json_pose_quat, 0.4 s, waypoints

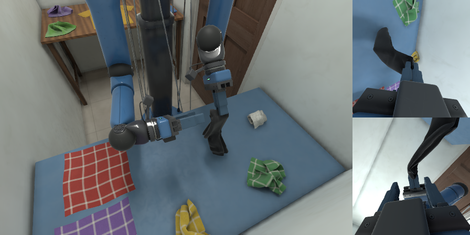R 459 -47 1022, 3 100 0, -71 2 -71, 59. L 460 46 1018, 70 -1 -72, 72 -2 70, 5. Base. Camera 736 -228 1444, -56 23 -79, 36 93 2
{"right": {"position": [0.459, -0.047, 1.022], "rotation": [0.657, -0.650, 0.278, 0.261], "gripper": 0.059}, "left": {"position": [0.460, 0.046, 1.018], "rotation": [0.266, 0.663, 0.647, 0.267], "gripper": 0.005}, "base": [0.000, 0.000, 0.000]}

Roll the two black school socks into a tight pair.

{"left": {"rotation": [0.267, 0.662, 0.648, 0.267], "gripper": 0.000}}
